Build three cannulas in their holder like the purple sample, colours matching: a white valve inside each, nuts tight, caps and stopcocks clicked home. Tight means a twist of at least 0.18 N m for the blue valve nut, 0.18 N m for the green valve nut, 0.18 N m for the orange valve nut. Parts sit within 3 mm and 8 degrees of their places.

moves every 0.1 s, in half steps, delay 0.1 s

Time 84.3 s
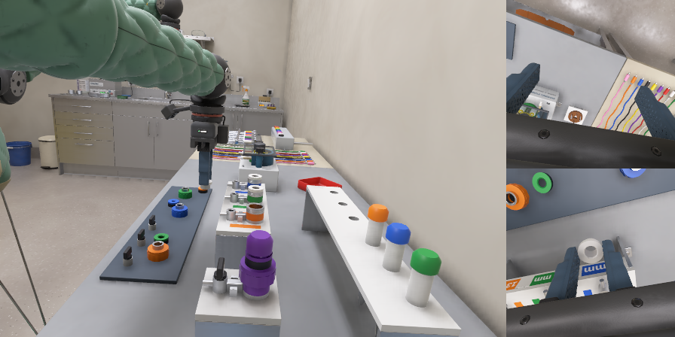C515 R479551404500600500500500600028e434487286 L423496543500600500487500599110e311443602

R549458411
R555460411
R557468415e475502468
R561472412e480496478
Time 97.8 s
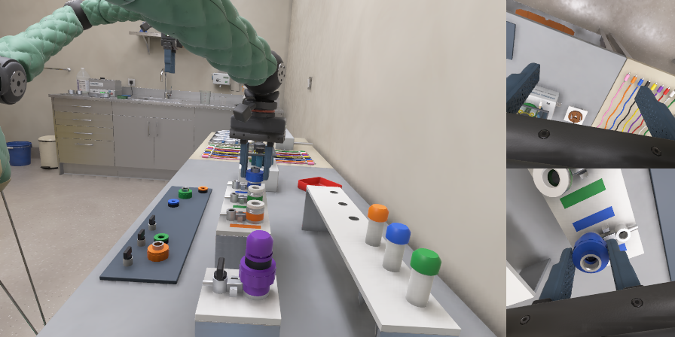C515 R503549410500600500402500518045e439465305 L423496543500600500487500599110e311443601

hold
hold
R498498498502492500500
R498498498502454500500
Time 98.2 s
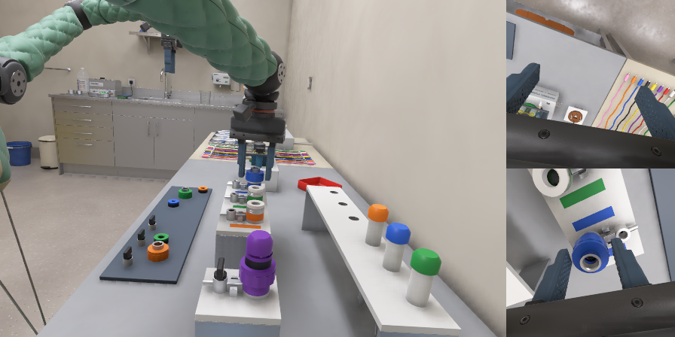C515 R503550411500600500402500518047e439465305 L423496543500600500487500599110e310443602

R498498498500412500500e510524503
R498496496500388500500
R500496498500384500500
R500498496500384500500e512530503
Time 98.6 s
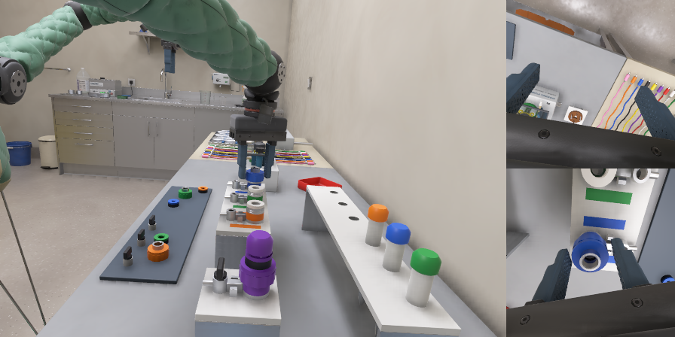C515 R503549410500600500414500448047e440470303 L423496543500600500487500599110e311443601

R498498498500382500500
R498496498500384500500
R498498498500384500500e510528505
R498496498502386500500
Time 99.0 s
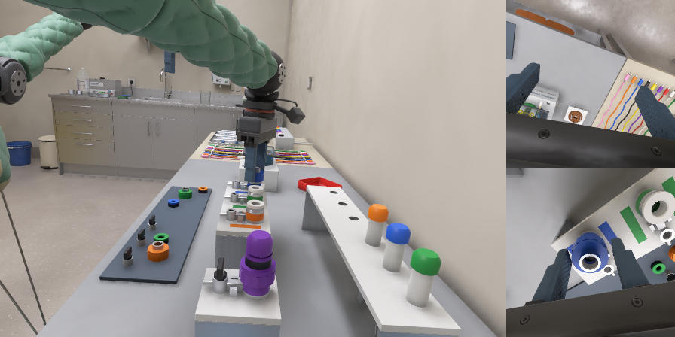C515 R503549411500600499482499402047e441474302 L423496543500600500487500599110e310443602

R498498498500386500500e511524507
R498498498500382500500
R498496498500384500500e508522505
R498498496502384500500
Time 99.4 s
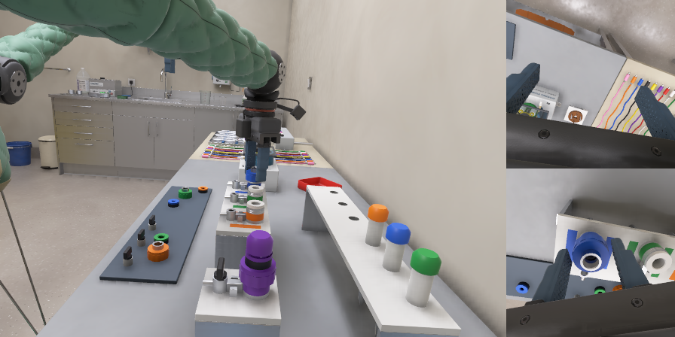C515 R503550411500600499560499420047e441478301 L423496543500600500487500599110e310443602

R500496498502382500500e508522505
R500498498500386500500
R498498498500382500500
R498500498500382500500e509522507
